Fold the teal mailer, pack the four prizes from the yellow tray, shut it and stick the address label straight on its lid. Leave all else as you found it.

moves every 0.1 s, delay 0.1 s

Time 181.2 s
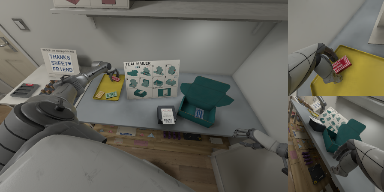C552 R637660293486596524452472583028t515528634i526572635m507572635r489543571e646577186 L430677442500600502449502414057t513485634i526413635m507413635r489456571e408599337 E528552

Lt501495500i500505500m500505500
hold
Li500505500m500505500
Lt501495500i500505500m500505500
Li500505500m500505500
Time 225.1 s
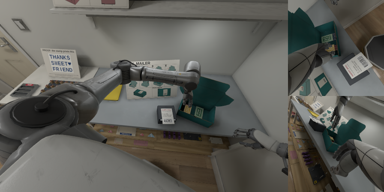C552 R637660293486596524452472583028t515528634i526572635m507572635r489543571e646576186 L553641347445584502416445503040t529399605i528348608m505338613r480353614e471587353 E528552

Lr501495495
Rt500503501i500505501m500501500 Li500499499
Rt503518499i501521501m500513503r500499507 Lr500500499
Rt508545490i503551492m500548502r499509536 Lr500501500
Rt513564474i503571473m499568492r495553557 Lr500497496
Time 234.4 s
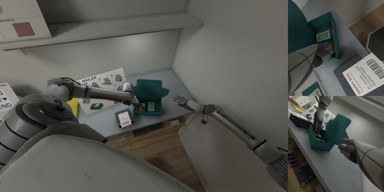C552 R577681359475594525434465567040t530605601i529655604m505666610r481657605e619609255 L473689360453587484418451470040t531395601i529345604m504333608r482347610e400597334 E528552

R493499543500500499500 L495512498
R487499533e472493536 L496513498m499507508
R482500521
R483500508 Lm498508509
R485500493 L498510497m498508510
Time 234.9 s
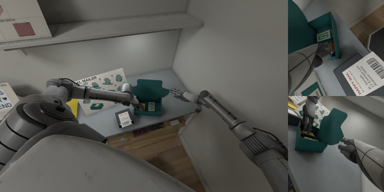C552 R572681377476594525434465567039t530605601i524655605m505666610r481657605e607608270 L473690360456589486417454470040t531395601i529345604m506333608r482347610e400597332 E528552

R484500482i505501500 Lm498508509
R483501476i506501499
R477501476i509502498 Lm499510510
R473500479i510502498e512496492 Lm501508508
R472500483i508503497 Lm502508508
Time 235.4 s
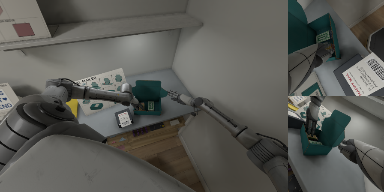C552 R564681369475594525435465568039t530605601i523653607m505666610r481657605e613609263 L473690361456589486417454469040t531395601i529345604m503333609r482347610e399597333 E528552

R472500486i509502496 Lm502509509
R470500488i509502496 Lm502510511
R470499489
R470499492500499500500i504502497
R470500495i499500499 Lm502511512
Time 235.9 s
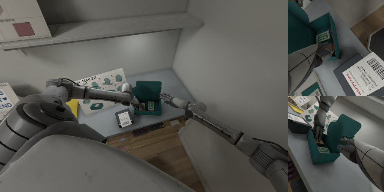C552 R550681362476594524434466567040t530605601i534655603m504665611r481657605e613612259 L473690361456589486417454469040t531395601i529345604m504332608r482347610e399597332 E528552

R472500501i495499501 Lm502512512
R476500508i494499502m502501499 Lm502512513
R482500514
R489499519m501501498 Lm502513513
R494500523m499500500 Lm503513513
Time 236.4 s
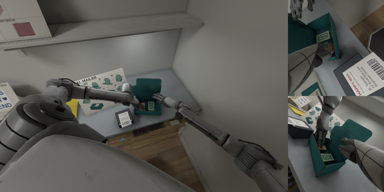C552 R537681364476594524434466567040t530605601i529655604m505666610r481656606e604618262 L473690361456589486417454469040t531395601i529345604m504333608r482347610e400598333 E528552

R496500525
R497499509 Lm503514514
R498499482
R499500461r499501499
R503500454
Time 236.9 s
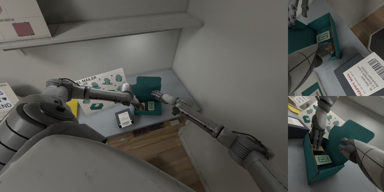C552 R534681366476594524434466567040t530605601i529655604m504666610r481656605e603619261 L474690360456589486417454469040t531395601i529345604m505333608r482347610e400597332 E528552

R508500454r500501499 Lm502515515
R512500457r500500499
R511500467r500499500
R506501483 Lm503516515
Lm503516516
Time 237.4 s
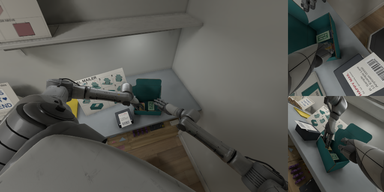C552 R538681347476594525434466567040t530605601i529655604m504666610r481656605e609625245 L473690361456589485417454469040t531395601i529345604m504333608r482347610e400598333 E528552

hold
Lm503517516
hold
hold
R521500504500499500500 L494511495
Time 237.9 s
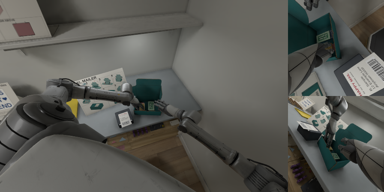C552 R538681346476594524434466567040t530605601i529655604m504666610r481656605e610625244 L473690361456589486417454469039t531395601i529345604m505334609r482347610e400598333 E528552

R541500510500498500500 L494512495
R551500513500497501500 L494513496m502517516
R549500515e529449529 L494514496m502518517
R539499522499499500500e510470524
R522498527
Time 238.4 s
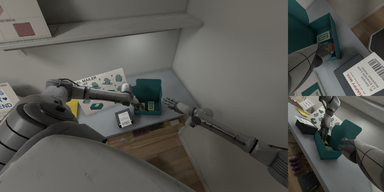C552 R561682353475594524432465564040t530605601i529655604m504666610r481656605e623605255 L473690361457589486416455469040t531395601i529345604m505333609r482347610e399598332 E528552

R502498530499498500500
R490499530 Lm502519517
R481500522
R477499512
R475499501e494493512 Lm501519517
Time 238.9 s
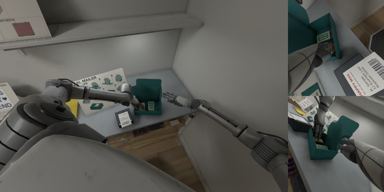C552 R557681365474594522431466563040t530605601i529655604m504666610r481656605e615606264 L473690361458589486416455469039t531395601i529345604m506334609r482347610e399597332 E528552

R474500494e498492509
R473500493e497498505 Lm500519518
R471500493m501501499
R472499498m502501498
R474500504 Lm501520518
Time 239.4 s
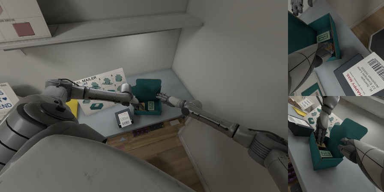C552 R543681363474594523431466563040t530605601i529655605m504666610r481656605e612605268 L473690361457589486416455469040t531395601i529345604m505334609r482347610e399598332 E528552

R481500511
R487500516m501500500
R492500519m500499501r500499502
R495500521r501499502e484486523
R497499522r500500501e482488521 Lm501520518
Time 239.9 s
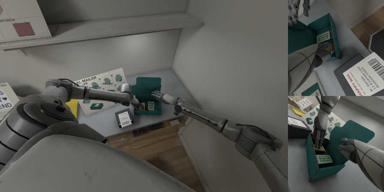C552 R535681372474594523431465563039t530605601i529655605m505666610r481655607e602605276 L473690361457589486416455469039t531395601i529345604m505334610r482347610e399598332 E528552

R497499518m499500500r500501499e483494515
R498500493r499502497e504502496
R499500467r498502498e522517471 Lm501521518
R502500454r498501498
R506500452
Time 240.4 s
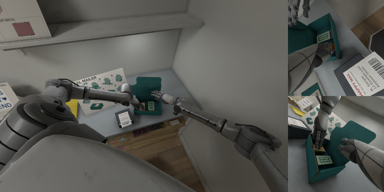C552 R534681367475594523430466563039t530605601i529655605m505666610r481657605e604606273 L474690361458590486416456469039t531395601i529345604m505334610r482347610e399598332 E528552

R511500454r499502498
R514500459r500501499
R510500474r500499501 Lm501521518
R504501490r501498502
R500501498r501499500
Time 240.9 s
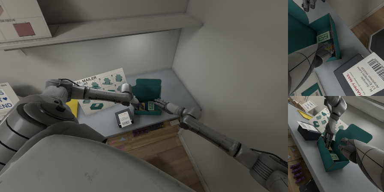C552 R539681349474594523431465563039t530605601i529655605m505666610r481655608e614617252 L473690361457589486416455469039t531395601i529345604m504334610r482347610e399598333 E528552

Rr501499500 Lm502521519
Rr500503496 L493513495
hold
Lm501521519
R500501500
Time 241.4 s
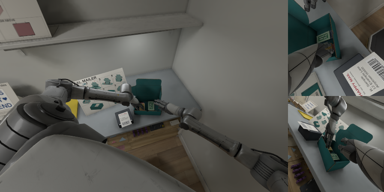C552 R539681349474594523431466563039t530605601i529655605m505666610r482653610e614616252 L473690361457589486416455469039t531395601i529345604m505334610r482347610e399598332 E528552

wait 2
Lm501522519
hold
R502498500498499497500 L496502494494498511500
R505495501494497491500 L498482492494496510500
R507493502491496486500 L497467490496496506500m502519516
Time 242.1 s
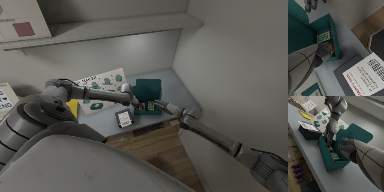C552 R540681348477595520429470563039t530605601i529655605m505666610r482653610e615614254 L473688360456589484417454468036t531395601i529345604m504341617r482347610e398596332 E528552

R506491501490496485500 L492462489500496499500m501500500
R505490500489496485500 L484468488504496492500m500485488
R504490501489495485500 L478478489506495488500m499483485
R504490502490495485500 L474489494507495486500m499486487
R503491504490495485500 L471499500508495485500
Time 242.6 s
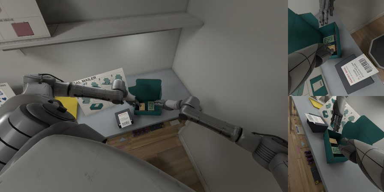C552 R544677349504600501420502559039t530605601i529655605m505666610r482653610e614601269 L466673355469594486415466459037t530395601i529345604m505339615r482347610e381583322 E528552

R503492506489496485500 L471505504509495485500
R501492506489496485500 L472507506509495485500
R500492506490495485500 L472508507509495485500
R499492507490495485500 L473508506510495484500
R496495507491496486500 L474508507510495484500
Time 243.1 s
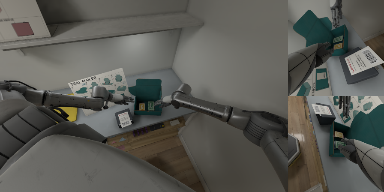C552 R546673351532593483420536549039t530605601i529655605m505666610r482653610e602589285 L453677358497600500414498449039t530395601i529345604m505334610r482347610e368581302 E528552

R492500508492496488500 L474509508510494485500
R487510508494497491500 L476508509510494485500
R483521508496498494500 L477508509510494485500
R484528506 L483506507508496488500
R488531503 L491503503505498494500
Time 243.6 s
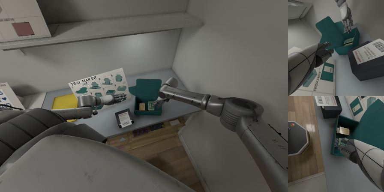C552 R541679356548584474426555539039t530605601i529655605m504666610r482653610e581590294 L442681364524595518424530443039t530395601i529345604m505334610r482347610e366593284 E528552

R495527501 L499500500502499499500
R501520498 L501499499
R505515497e491506499
R505514497m500499501e492505499
R504513496m499499502
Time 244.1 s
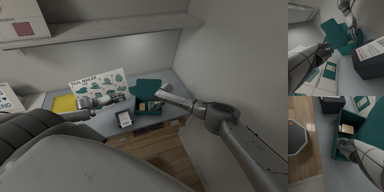C552 R540690357547585476425553539040t530605601i529655605m506667608r482653610e575595293 L440681365527594521425534443039t530395601i529345604m505334610r482347610e366594283 E528552

R502511497m498499502
R501509498
Rm498496505
Rm497496505
Rm496496505
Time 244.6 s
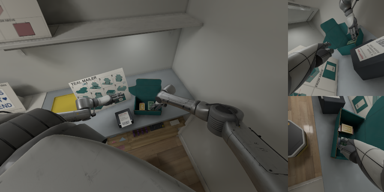C552 R540691358544587478423549541041t530605601i529655605m507668607r482653610e577596293 L440681366527594521425534443039t530395601i529345604m505334610r482347610e366594284 E528552

Rm495495505
Rm495495505 L502500500
Rm495495506
hold
Rm495495506
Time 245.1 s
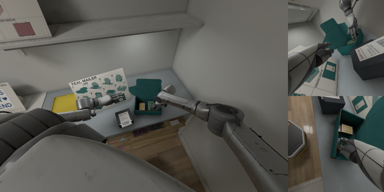C552 R540691358543588479422548541040t530605601i529655605m506667609r482653610e578596293 L441681366527594521425534443039t530395601i529345604m505334610r482347610e366595284 E528552

hold
Rm494495506 L500499503
R502509497m494494506 L501500520
R503511497 L504500537
R504513497 L508500542500499500500
R504514497m494493507 L513499537
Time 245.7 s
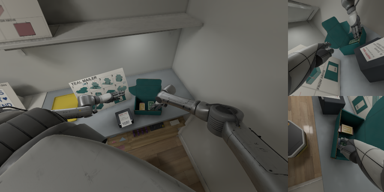C552 R540691359543588479422547540040t530605601i529655605m506667608r482653610e578597293 L442681377527594521425534443039t530395601i529345604m505334610r482347610e370594296 E528552

R503514496m493493508 L518499526
Rm492493508 L521499515500500500500
Rm491493508 L517500501
Rm491491509 L513499489
Rm490491510 L510500480i501500500
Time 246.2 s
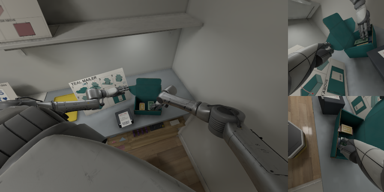C552 R540692359541589480421545541040t530605601i529655605m507667608r482653610e579597292 L451681385527594521426534442039t530395601i529345605m505334610r482347610e374598301 E528552

R502511495m490491510 L511500476
Rm490491510 L515501476m501499498
L520500479m504499498
Rm492491509 L524500482i499500500m505499498
L526499485m505500500
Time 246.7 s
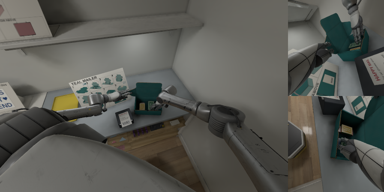C552 R541692359541589480421545541040t530605601i529655605m504667608r482653610e579597293 L457681374527594521427534442039t530395601i529345605m502334610r482347610e374604292 E528552

L527500487
Rm493489511 L528500488m505500501
Rm493488512 L530500489m507500500
Rm494488512 L533500490m515498499
L535499494m520498499
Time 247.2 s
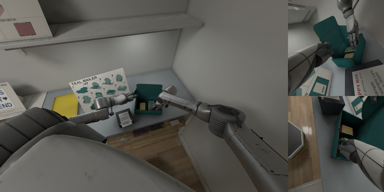C552 R541692359541589481421545541040t530605601i529655605m501666609r482653610e580597292 L470681368528594521429535439038t530395601i529345605m488336610r479348610e380614285 E528552

Rm498491509 L533499500m524497500r503496495
Rm502493508 L528499506m527497499
Rm506494507 L524498511m531497499r503495494
Rm507492509 L515499517m522498498r503496495
Rm510492509 L511499519m522499498
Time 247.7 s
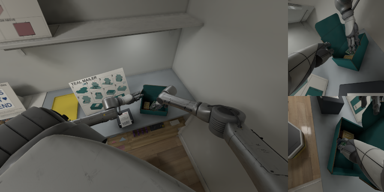C552 R541692359541589480422546543039t530605601i529655605m491665609r481653610e579597292 L482681371528594521429535438039t530395601i528345605m498335610r480347610e388621290 E528552

Rm511492509 L510500520m522500498
Rm513492510 L510500516m521500498
Rm514491510 L506500492m517500497
Rm515490511 L503501466i499499499m516501498
Rm515490511 L500500453m515499495
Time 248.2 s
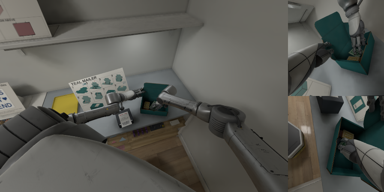C552 R541692359541589480422546543040t530605601i529655605m494666609r481653610e579597292 L484681376528593521428535440039t530395601i530346605m507335611r482347610e389620294 E528552

Rm513490511 L495498451i498498498m514499496
Rm509491510 L489499454m513500496
Rm503499501r499503496 L483501460m505501499
Rm500498502r500499500 L487500473i497500499m503501500
Rm496497503r499503496 L495500488m502502503
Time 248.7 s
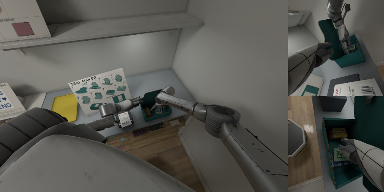C552 R541694357545586477423551540038t530605601i530655604m516662613r481653609e574598292 L478681352527594521427534441041t530395601i530344604m515331604r482347610e381620272 E528552

Rm495497503 Li498500500m507504505
Rm494498503 Li498500501m506505506
Rm492499502 Lm505506507
R502505498m491499502 Li499500500m504505506
R502506498m490499501 Li499499499m503503504
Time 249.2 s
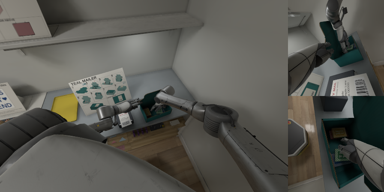C552 R541694357546586476424552539038t530605601i529655604m515663612r481653610e574598293 L477681351528594521427535441041t530395601i528345605m512332606r482347610e381620271 E528552

R502508498m489500501 L496502500m502504505
R502509498m488500500 L490501502m501505507
Rm486500500 L485501501i500499498m500506508
Rm485500500 L484501498m500505506
Rm484500501 L482500494m499507507
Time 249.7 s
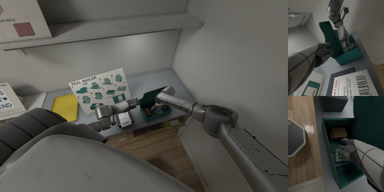C552 R541695358544587478422549539038t530605601i529655604m514663612r481653610e574598293 L474681352527594521426534442040t530395601i528344603m509334610r482347610e378617273 E528552

Rm486498502 L480498490i499501501m498503502
Rm485497503 L480498488i499502502m498499498
Rm485496504 L480499489m498495493
L480499490i500501501m498493492
Rm489494506 L482499490m499493492
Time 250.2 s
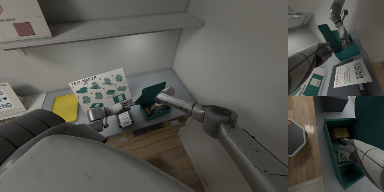C552 R541695358544587478422550539041t530605601i529655604m503669606r481653610e574599292 L463680347527594521426534442036t531395601i528345604m506341618r482347610e373610267 E528552

Rm491492508 L489499493
hold
Lm500501500
Rm494491510 Lm500501500
Rm495490510
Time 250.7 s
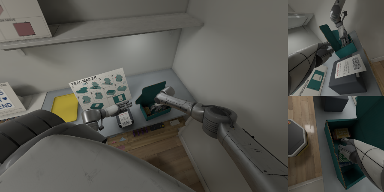C552 R541695358545587478423550539041t530605601i529655604m499669606r481653610e573599292 L458680344527594521426534442037t531395601i528345604m505338615r482347610e370607264 E528552

Rm495489511 Lm500494493
Rm496489512 L501500500
Rm497490511
Rm497489512
Rm498488513 Lm500501500
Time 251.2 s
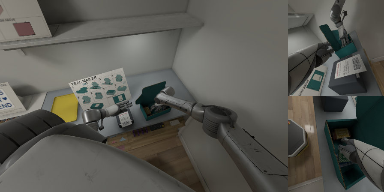C552 R540695358545587478423550539041t530605601i529655604m500668606r481653610e574599292 L459680344527594521426534442038t531395601i528345604m505337614r482347610e370607264 E528552

Rm499487514
Rm499486514
Rm500486514 L507500489498498502500m500494493
Rm501486514 L518501471495495505500
Rm501486514 L527501458493492508500
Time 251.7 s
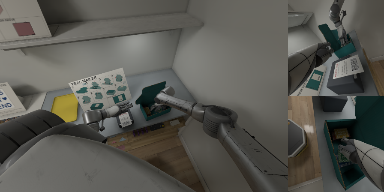C552 R540695358544587478423549540040t530605601i529655604m502667608r481653610e574599292 L460681341525595519426531440037t530395601i528345604m505339616r482347610e371608262 E528552

Rm501486514 L530501454493491509500
Rm502485515 L532501458492491509500m500501500e528527472
L534501463490492509500e532529483
L539502469489492509500m500496495e540534492
Rm502484516 L543503474488492510500e548539501
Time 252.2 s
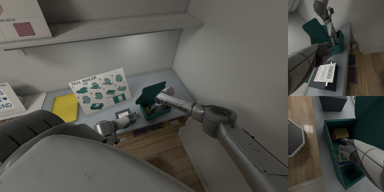C552 R540695358544587478423549540040t530605601i529655604m503667608r481653609e573599292 L476682319507600506434509425036t530395601i528345604m505341618r482347610e385622246 E528552

L545503478487492510500e555540508
L546504481487492510500e561537511
Rm502484515 L546506487488492509500m500501500e564532514
L543511495489492508500e561526517
L538514503490493507500m500496495e550519527
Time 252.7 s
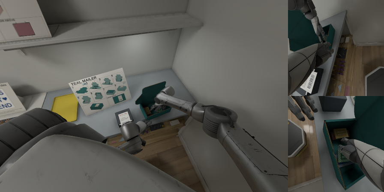C552 R540695358544587478423549541040t530605601i529655604m504666609r481653609e573599292 L499685308491598484448482417036t530395601i528345604m505340617r482347610e415642247 E528552

Rm502484515 L531515510491494505500e535513537
L521513516494496503500e523507533
L509509518497498502500e514504523
R503504495m502484515 L499505516499499501500m500501500e504501514
R501504495496501494500 L491502512500500500500
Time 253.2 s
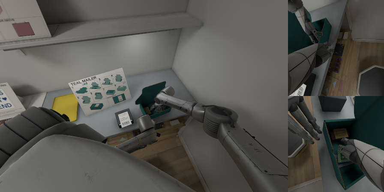C552 R539695358544587478423549541040t530605601i529655604m505666610r481653609e573598292 L509692315485595471457467416037t530395601i528345604m505338615r482347610e432648263 E528552

R498504496496502494500m501484515 L484500509500502499500m500496495
R495505497496503494500 L478499509500503500500
R492505498496504494500 L474499510500503500500r496495494
R491506498495504494500m501487511 L472500512501502500500r495494492
R491506498495503494500m501488511 L471500514501502500500r494494492
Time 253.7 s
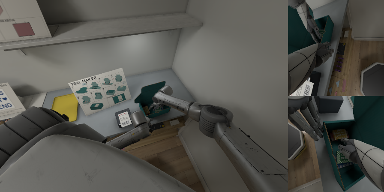C552 R535695360542587475426549545038t530605601i529655604m504663613r481653609e567599293 L498692320484595472451467419037t530395601i528345604m505338614r489347610e422645266 E528552

R490506497496503494500m502489510 L471500515501502500500m500501500r488495492
R491506496496503494500 L473500514500501501500m500497496r491494491
R493506494495502494500m504490510 L477499511500501501500r486495491
R496505493495501494500m505490510 L482499509r489495491
R498505493495501494500m507490510 L487499508501499500500r488496491
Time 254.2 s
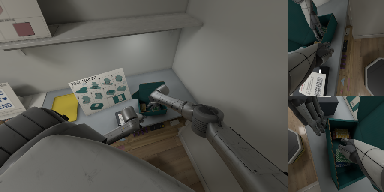C552 R530695361541587473428549550039t530605601i529655604m501665611r481653609e562599294 L487692326482594472447467422037t530395601i528345604m505338615r486345607e413642268 E528552

R500505493 L492499506r488495492
Rm508489511 Lr487493489
R503504491m508488511 L499499502r489495494
Rm509488512 Lr492492489
Rm510487513 Lr494496495
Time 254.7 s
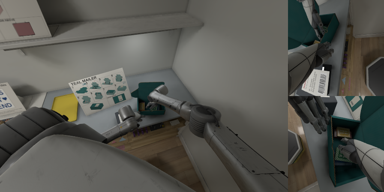C552 R529695362541587473429549551040t530605601i529655604m502667608r481653609e559599293 L484692327482594472447467422037t530395601i528345604m505338615r477345604e410641268 E528552

Rm510486514 L499499503501500500500r495495495
R502503491 L497499505501501500500
R501503490m510485515r500503496 L496499506501501500500r496493491
Rm511484515 L495500507500501500500r496494493
Rm511484515 L495500508500501501500r496494493
R503503492m511484515 L496500508500501501500r495493492
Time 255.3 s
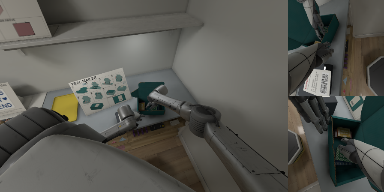C552 R529695361541587472430550551040t530605601i529655604m503667608r481653610e560599294 L483692329482595474445468423037t530395601i528345604m505338615r480347607e409640270 E528552

Rm511484515 L496497502501502500500r494493492
L497493492502503498500r493492491
L494488487504504497500
L488485489506505495500
Rm507485514 L480485497508506493500r500499498
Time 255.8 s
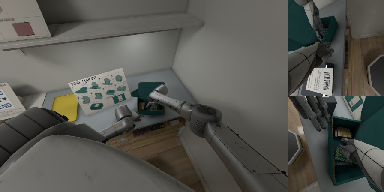C552 R529695361541587473430549551039t530605601i529655604m506665610r481653610e560599293 L480689327482596477439471426037t530395601i528345604m505338615r476341601e404638267 E528552

L471484506509507491500r504503504
L466484513510507489500r505504505
Rm505486512 L465486518511507489500
L466489524512506489500
Rm504487511 L468495530511505488500r501500501
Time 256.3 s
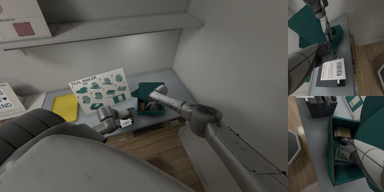C552 R529695361541587473429549551039t530605601i529655604m507664612r481653610e561599293 L465681334498600498426498432037t530395601i528345604m505338615r480343604e380620260 E528552

L469500536510505488500
Rm503487512 L470502540510505488500
L471503542510504488500
Rm502487512 L472503543510504488500
Rm502487512 L478502534508503491500
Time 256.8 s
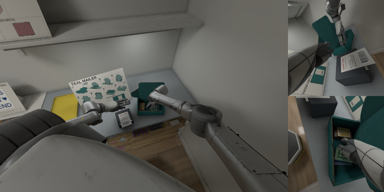C552 R529695361541587473429549551039t530605601i529655604m507664611r481653610e561599293 L451681352519597514423524441037t530395601i528345604m505338615r481343605e370605270 E528552

L488499517504501495500
Rm502488512
Rm501488511
Rm501489511
Rm502489510
